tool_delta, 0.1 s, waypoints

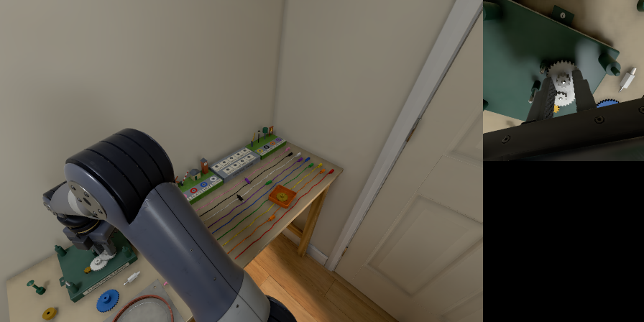R -396 594 334, 0 100 0, 99 0 -11, 25. Base. Camera 1428, 0 62 79, 100 0 0

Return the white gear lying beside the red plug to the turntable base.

R497499471500500500500 B500500500
